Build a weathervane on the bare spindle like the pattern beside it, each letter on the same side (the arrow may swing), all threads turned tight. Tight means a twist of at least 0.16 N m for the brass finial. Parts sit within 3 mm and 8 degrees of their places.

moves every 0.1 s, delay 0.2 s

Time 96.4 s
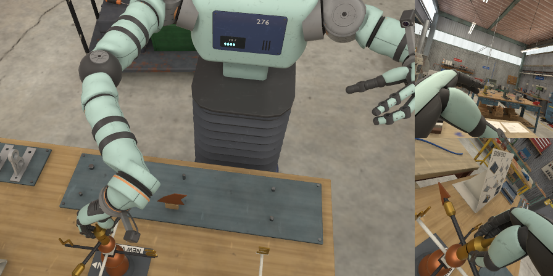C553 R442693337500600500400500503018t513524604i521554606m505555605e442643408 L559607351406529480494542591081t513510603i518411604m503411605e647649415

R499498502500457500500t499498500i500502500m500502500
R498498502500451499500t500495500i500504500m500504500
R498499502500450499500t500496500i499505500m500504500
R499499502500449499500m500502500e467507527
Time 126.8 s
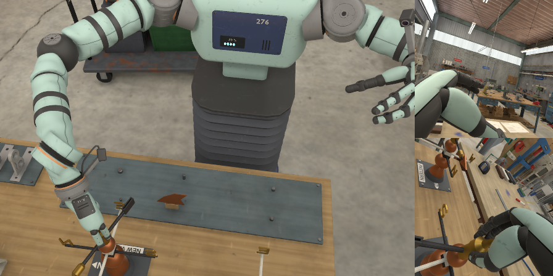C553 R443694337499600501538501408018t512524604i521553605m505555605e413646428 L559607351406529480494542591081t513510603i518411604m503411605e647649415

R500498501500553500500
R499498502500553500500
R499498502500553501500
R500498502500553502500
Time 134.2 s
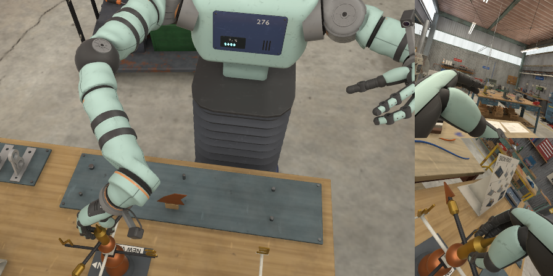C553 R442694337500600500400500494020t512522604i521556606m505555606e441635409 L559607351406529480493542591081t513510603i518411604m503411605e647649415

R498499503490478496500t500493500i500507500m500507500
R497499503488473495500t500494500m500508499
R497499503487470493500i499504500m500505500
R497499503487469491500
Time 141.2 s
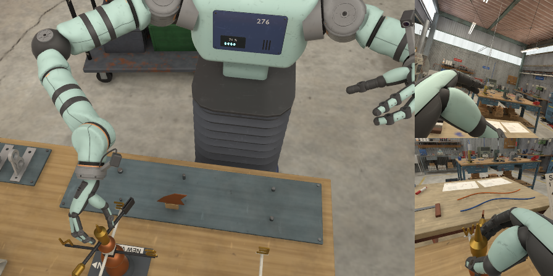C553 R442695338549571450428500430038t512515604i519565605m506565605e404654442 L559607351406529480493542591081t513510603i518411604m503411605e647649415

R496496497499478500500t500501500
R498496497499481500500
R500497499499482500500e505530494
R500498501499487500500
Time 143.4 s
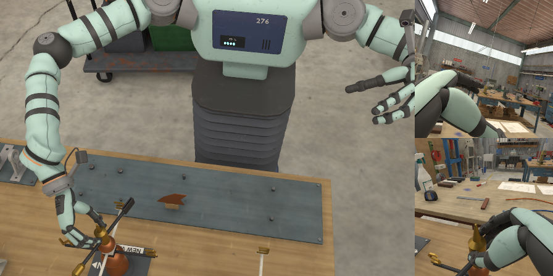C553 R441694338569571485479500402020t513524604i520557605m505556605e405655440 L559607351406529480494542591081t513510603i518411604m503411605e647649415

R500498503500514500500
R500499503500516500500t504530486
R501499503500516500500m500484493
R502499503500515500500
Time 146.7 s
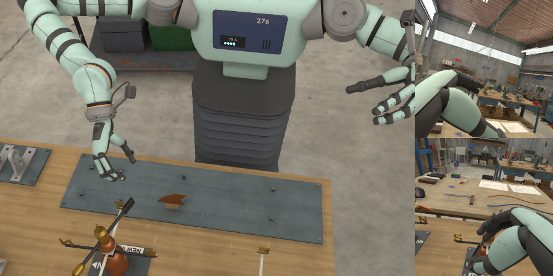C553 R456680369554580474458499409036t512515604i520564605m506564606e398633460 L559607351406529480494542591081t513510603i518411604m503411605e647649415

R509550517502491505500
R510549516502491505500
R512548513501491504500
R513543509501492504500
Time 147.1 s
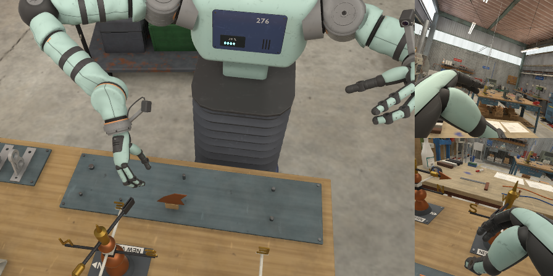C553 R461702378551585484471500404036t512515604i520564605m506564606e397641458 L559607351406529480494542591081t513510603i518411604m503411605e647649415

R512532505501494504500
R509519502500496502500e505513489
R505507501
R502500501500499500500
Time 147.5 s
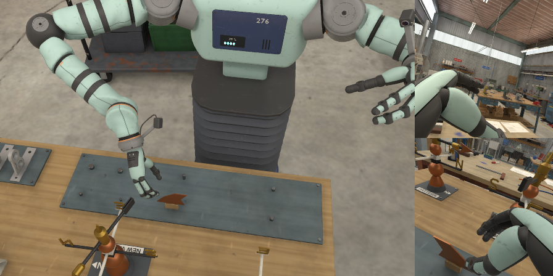C553 R466721382547588492483500402036t512515604i520564605m506564606e398653453 L559607351406529480494542591081t513510603i518411604m503411605e647649415

hold
hold
R504508499t500506500i500495500m500494500
R509518497
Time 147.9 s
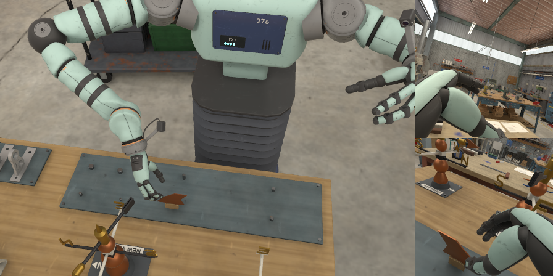C553 R468723382547588493485500401036t512515604i520564605m506564606e399654452 L559607351406529480494542591081t513510603i518411604m503411605e647649415

R511520497i500495500m500494500
R511519499m500498499
R509515500t501508498i499496499m500495498
R506510500t500501500i500498500m500498500
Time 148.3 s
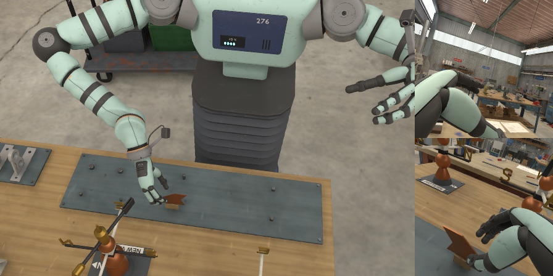C553 R471730380547588493485500401026t512520605i520559605m506558606e401660449 L559607351406529480494542591081t513510603i518411604m503411605e647649415

R503505501t501507498i499496499m500496499
Rt501515495i499492498m499492497
Rt500501500i500499500m500499500
Rt500506499i500497500m500498500
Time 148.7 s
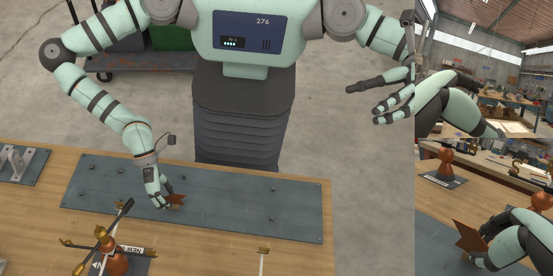C553 R474735380547588493485500401019t513524604i520556605m506555605e403666448 L559607351406529480494542591081t513510603i518411604m503411605e647649415

Rt499491503i501504501m500506502
hold
Rm500504501
Rt500496501
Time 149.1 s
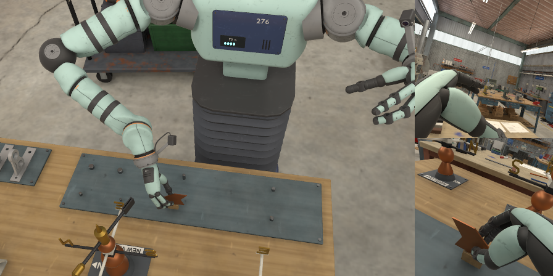C553 R474735380547588493485500401009t513531603i520552605m505552604e403666448 L559607351406529480494542591081t513510603i518411604m503411605e647649415

Rt500503500i500498500m500497500
Rt500505500i500496500m500495500
hold
Rt500504500i500496500m500495500
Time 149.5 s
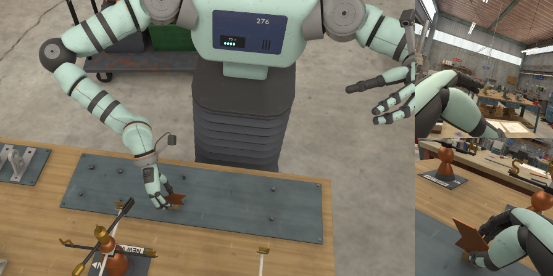C553 R474735380547588493485500401019t513524604i520555605m505555605e403666448 L559607351406529480494542591081t513510603i518411604m503411605e647649415

Rt500504500i500496500m500495500
Rt500504500i500496500m500495500
Rt500504500i500496500m500495500
Rt500504500i500496500m500495500
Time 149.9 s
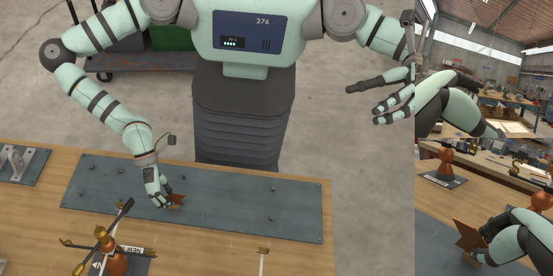C553 R474735380547588493485500401007t513530604i520550605m505549605e403666448 L559607351406529480494542591081t513510603i518411604m503411605e647649415

Rt500504500i500496500m500496500
Rt500499500i500496500m500500499
Rt500502499i499499500m500498499
Rt502518493i498494497m499491495
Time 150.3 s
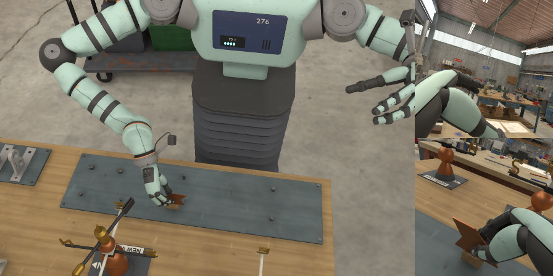C553 R474735380547588493485500401000t513533605i520546605m505545606e403666448 L559607351406529480494542591081t513510603i518411604m503411605e647649415

Rt504531483i496488493m498485491
Rt506537476i496484491m498481488
R500496501t505535477i497483491
R500488501t505534478
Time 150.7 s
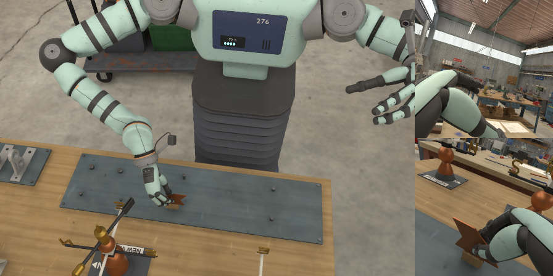C553 R474735380547588493485500401000t513535604i519544605m505544605e403666448 L559607351406529480494542591081t513510603i518411604m503411605e647649415

R500480501
R500476502500498500500
R500472501500496500500e497474497
R500463500500490500500
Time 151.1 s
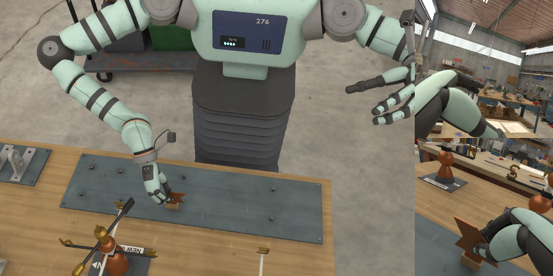C553 R474731380547588493485500401000t513536604i519544604m505544605e402663448 L559607351406529480494542591081t513510603i518411604m503411605e647649415

R500455500500484500500
R500451500501481500500
R500449500501480500500
R500450499500482500500
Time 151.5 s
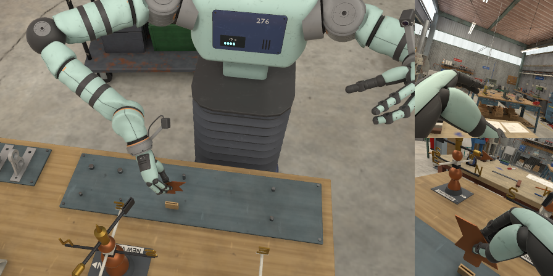C553 R474716380547588499499500400000t513536604i519544605m505543605e401648447 L559607351406529480494542591081t513510603i518411604m503411605e647649415

R500452498499483500500e503472506
R500451498500482500500e499494506
R500450498500480499500e499498503
R494455492500477499500e503500493
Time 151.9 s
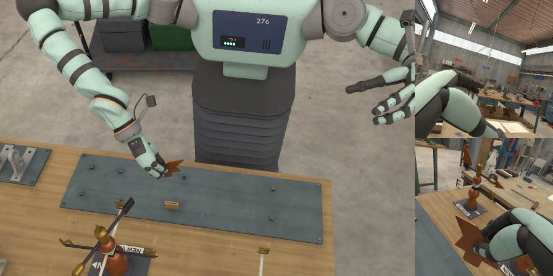C553 R473695380545589512526500404000t513536604i519545605m505543605e403628448 L559607351406529480494542591081t513510603i518411604m503411605e647649415

R488464484500475500500e507508481
R481481475500475499500e511516471
R475499468500477499500e516528463
R472510464500479500500e522536459
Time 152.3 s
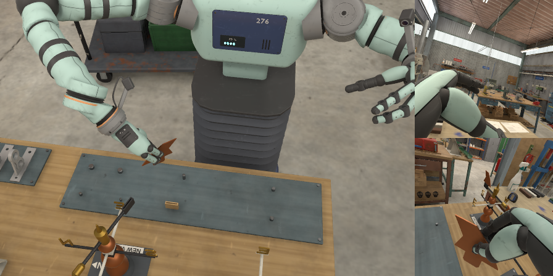C553 R470676376538589526557500418000t513536604i519545605m505543605e404629446 L559607351406529480494542591081t513510603i518411604m503411605e647649415

R471514465500481500500e531539454
R476513473500485500500t504533479i497483491e533534460
R483511482500490501500e531525468
R491506491500494502500e523513480
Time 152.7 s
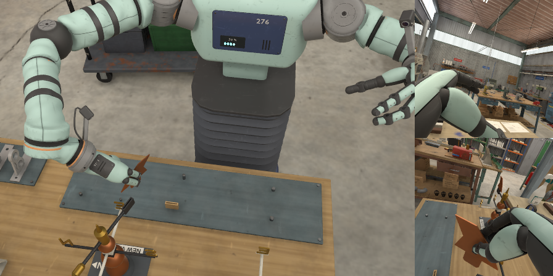C553 R458679361529588538581499441000t513536604i519545605m505543605e413643428 L559607351406529480493542591081t513510603i518411604m503411605e647649415

R497502498
hold
Rt503533479i496484492
R500499502
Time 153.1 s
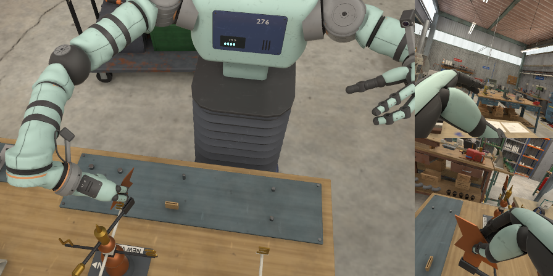C553 R453682355524588540587499450000t513536604i520544605m505543605e422649420 L559607351406529480493542591081t513510603i518411604m503411605e647649416

R500501502499500498500
R500504502497500495500
R501505502496500493500e498514503
R501504503496500494500e498515502
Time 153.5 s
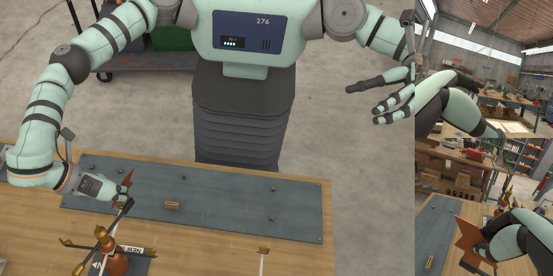C553 R453683356525588540587498450000t513536604i520544605m505543605e421650421 L559607351406529480494542591081t513510603i518411604m503411605e647649415

R500502503498500496500
hold
hold
hold
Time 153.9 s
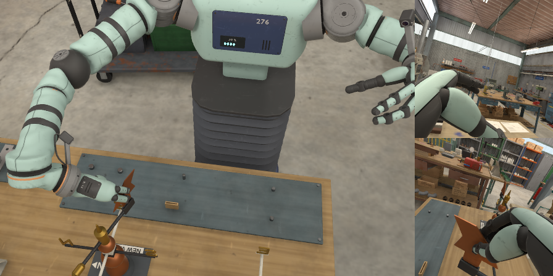C553 R453685356532588536586489450000t513536604i520544605m505543605e420655422 L559607351406529480494542591081t513510603i518411604m503411605e647649415

hold
hold
R501498502
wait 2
R500501501
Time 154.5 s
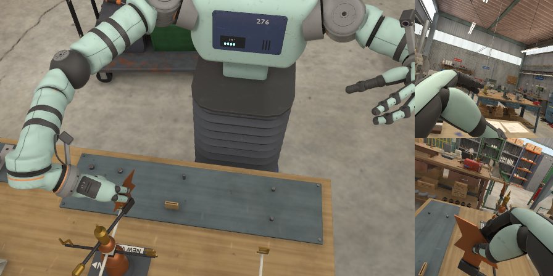C553 R453685356532588536586489450000t513536604i520544605m505543605e420655422 L559607351406529480494542591081t513510603i518411604m503411605e647649415

R499504501499500500500
R500506501e504510498
R500507501e505511498
R500509502e504509498
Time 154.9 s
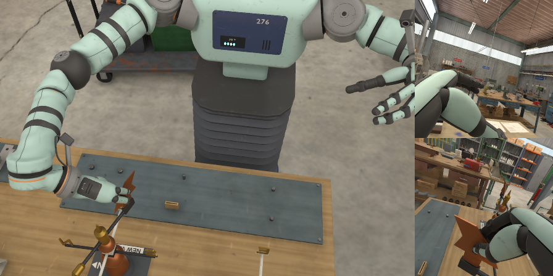C553 R453686356532588535586488450000t513536604i520544605m505543605e420656422 L559607351406529480494542591081t513510603i518411604m503411605e647649415

R500509502e504509498
R500509502e505509498
R500508502e504508499
hold
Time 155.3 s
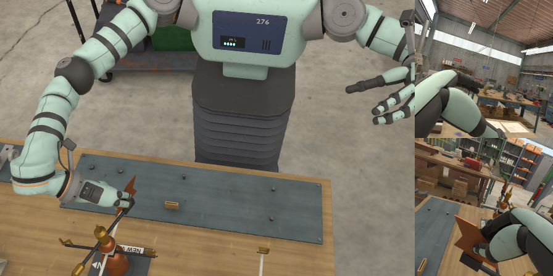C553 R453691356532588535586488450000t513536604i520544605m505543605e421660422 L559607351406529480494542591081t513510603i518411604m503411605e647649415

hold
R500499501
hold
Rt502526486i497488494m498486491
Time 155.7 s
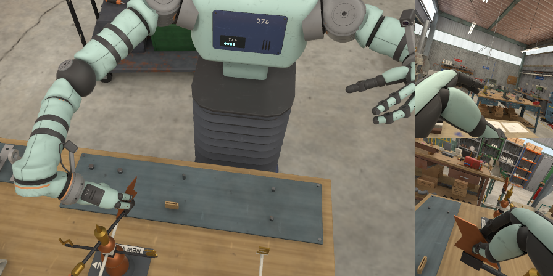C553 R453693356532588535586488450000t513536604i520544605m505543605e421662423 L559607351406529480494542591081t513510603i518411604m503411605e647649415

R500499501500499500500t500509496i499496498m499495497
Rt500499500i499501500m500501500
R500498501500499500500i499501500e506504496
R500498501500498500500t500499500i500502500m500502500e508505497
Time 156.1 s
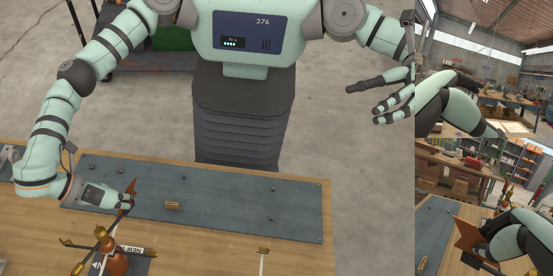C553 R453693356532588535586488451000t514535604i522545605m505544605e421662422 L559607351406529480494542591081t513510603i518411604m503411605e647649415

Rt500499500i500502500m500502500e506503496
R499496501500499500500t499495500i500506500m500507500
R496487498t499487500i499511500m500511500e510495491
R492476494t499489500m500510500e516489486
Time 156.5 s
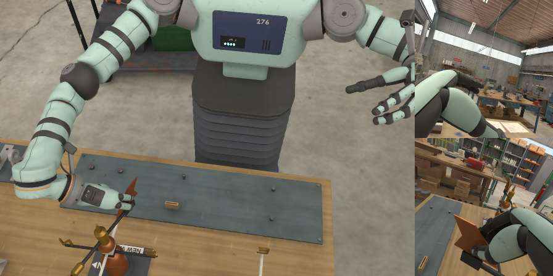C553 R453693356531588536587488453002t514533604i521548605m505547605e423664421 L559607351406529480494542591081t513510603i518411604m503411605e647649415

R490468493i499506500e518480483
R490463497e512476487
R495469515e487495508
R502480535e465515528
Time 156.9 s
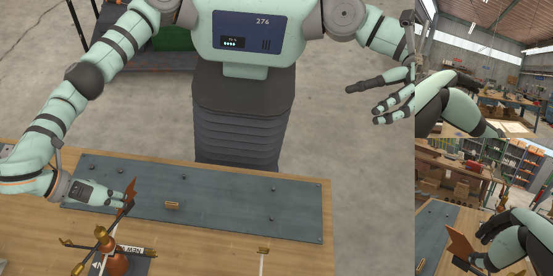C553 R449682353532588536587488453023t512522604i520558605m506557605e428659417 L559607351406529480493542591081t513510603i518411604m503411605e647649415

R505486546e462519537
R506488549e468515536
R506490540
R505494528
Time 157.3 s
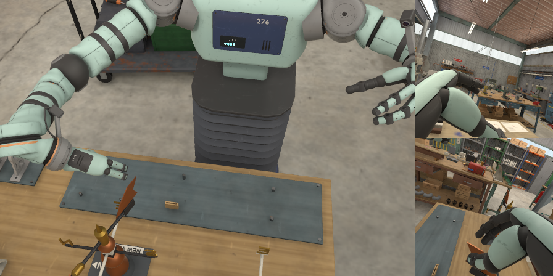C553 R450673367531588535587489453024t512521604i520558605m506557606e416662427 L559607351406529480494542591081t513510603i518411604m503411605e647649416

R504497515
hold
R501499502
hold
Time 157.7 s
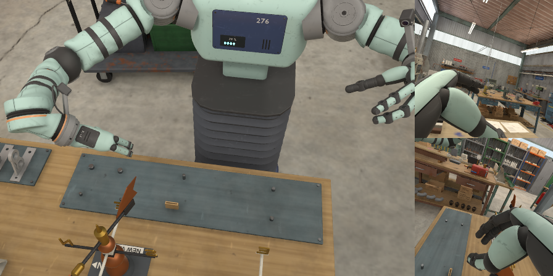C553 R452671377531588536587488453024t512521604i520558605m506557606e409664437 L559607351406529480494542591081t513510603i518411604m503411605e647649415

hold
hold
hold
hold
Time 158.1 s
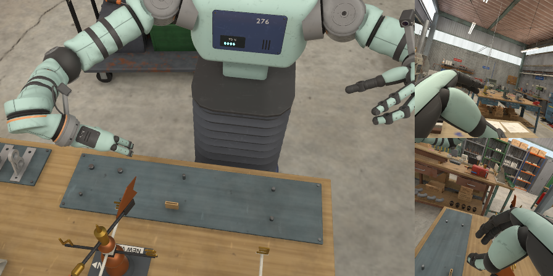C553 R452671377531588536587488453024t512521604i520558605m506557606e409664437 L559607351406529480494542591081t513510603i518411604m503411605e647649415

hold
hold
hold
hold
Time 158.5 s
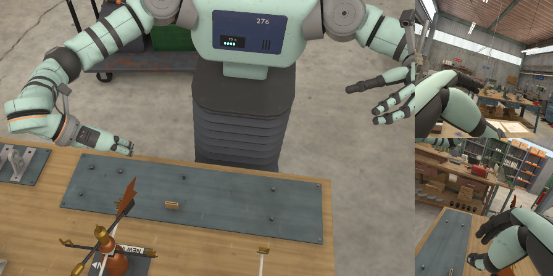C553 R452671377531588536587488453024t512521604i520558605m506557606e409664437 L559607351406529480494542591081t513510603i518411604m503411605e647649415

hold
hold
hold
hold
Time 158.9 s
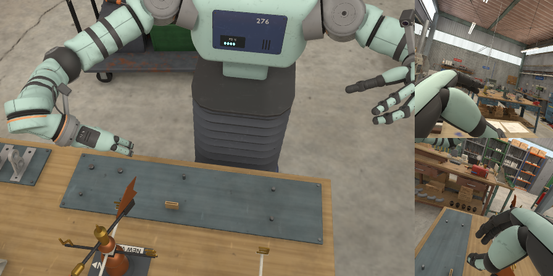C553 R452671377531588536587488453024t512521604i520558605m506557606e409664437 L559607351406529480494542591081t513510603i518411604m503411605e647649415

done
